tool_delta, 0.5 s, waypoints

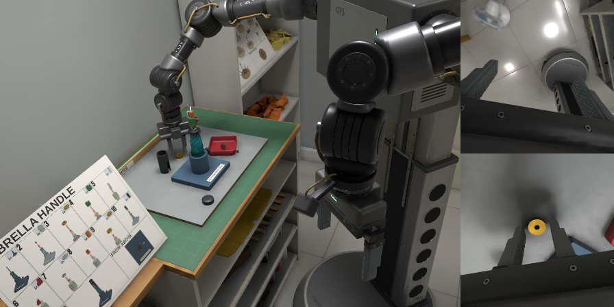R -273 864 1323, 0 100 0, 95 0 30, 36. L 130 521 488, 0 100 0, -38 0 93, 110. Base. Camera 902, -5 56 83, 100 10 0

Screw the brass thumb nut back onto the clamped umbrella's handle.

R500500513500500500500 L500500500 B500500500
